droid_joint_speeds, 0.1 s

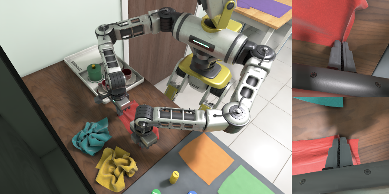R joints 78 39 -86 97 80 -87 71, 459 -158 16, 0 0 -100, -22 -98 -1, 2. L joints 80 10 -87 67 81 -87 -136, 514 23 13, 0 0 -100, 22 98 0, 2. Torso joints 318. Base. Camera 813 236 750, -53 -38 -76, -63 78 5

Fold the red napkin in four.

[0.06, 0.06, 0.05, 0.09, 0.06, -0.08, 0.02, 1.00, 0.07, 0.04, 0.05, 0.11, 0.04, -0.10, 0.06, 0.96, 0.000, 0.000, 0.000, 0.00]
